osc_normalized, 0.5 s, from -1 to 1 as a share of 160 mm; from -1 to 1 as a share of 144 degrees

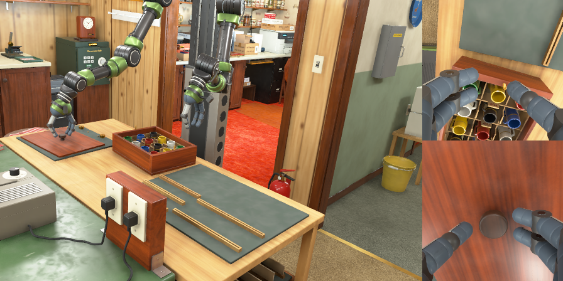R 713 -203 51, 0 0 -100, -98 18 0, 42, tips 0 -30 146, 12 29 147, -12 29 147. L 556 385 204, 0 0 -100, 100 -4 0, 30, tips 0 24 146, 12 -23 147, -12 -23 147. Base. Camera 1782 1246 675, -80 -50 -34, -55 83 9

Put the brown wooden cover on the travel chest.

[0.003, -0.003, -0.041, 0.000, 0.000, 0.000, 0.63, 0.000, 0.059, 0.000, 0.000, -0.058, 0.000, 0.000, -0.070, 0.000, 0.000, 0.000, 0.000, 0.000, 0.000, 0.000, 0.53, 0.000, 0.000, 0.000, 0.000, 0.000, 0.000, 0.000, 0.000, 0.000, 0.000, 0.000, 0.000]
